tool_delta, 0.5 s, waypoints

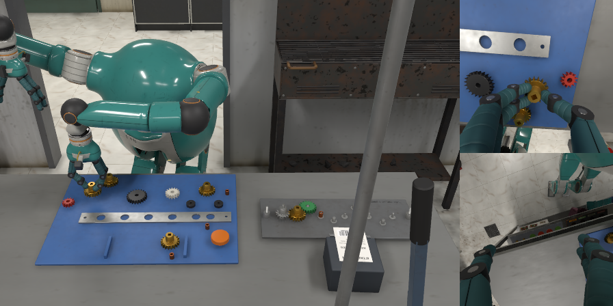R -646 692 1299, 0 100 0, 97 0 -24, 126, tips 0 -75 146, 12 74 147, -12 74 147. L -397 833 1064, 0 100 -1, -100 0 -3, 12, tips 0 14 145, 12 -16 146, -12 -15 146. Base. Camera 902, 0 56 83, 100 0 0

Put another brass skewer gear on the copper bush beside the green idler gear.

R500500500i500500500m500500500 L519371467500500482488t500485493i500512495m500512495 B500500500
